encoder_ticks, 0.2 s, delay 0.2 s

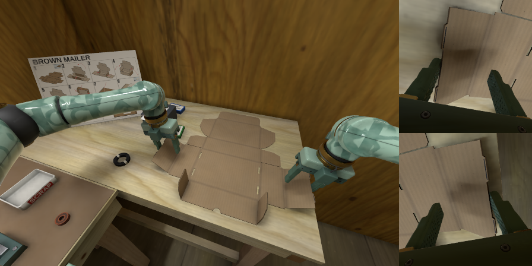R joints 96 48 -100 105 115 -86 85, 481 -200 48, 2 14 -99, -4 -99 -14, 64. L joints 85 51 -83 99 117 -98 75, 498 240 48, 0 -14 -99, -4 -99 14, 64. Torso joints 318. Base. Head 16 42. Camera 154 23 480, 71 20 -68, 28 -96 0
3145,2589,914,3243,3353,1066,3010,64,3011,2624,1100,3176,3377,930,2905,64,318,0,0,2048,2231,2531

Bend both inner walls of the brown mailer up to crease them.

3142,2639,917,3263,3354,1064,2979,64,3012,2602,1091,3207,3362,943,2959,64,318,0,0,2048,2230,2531
